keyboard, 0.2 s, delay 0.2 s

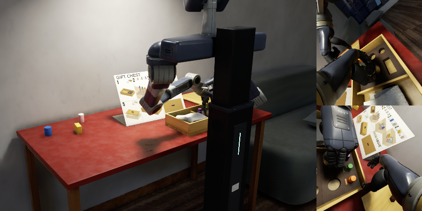R 311 579 1936, -5 100 0, -99 -5 10, 60, tips 15 9 124, 23 84 126, 6 84 125, -10 40 66, -21 40 59. L 295 616 1807, 7 100 7, -74 10 -67, 39, tips 15 -17 124, 24 -72 125, 6 -72 125, -10 -42 56, -22 -42 51. Base. Camera 1452, 0 31 95, 100 0 0

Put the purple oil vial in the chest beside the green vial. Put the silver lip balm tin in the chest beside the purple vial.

R> a1 x1 L> a1 f1 x15
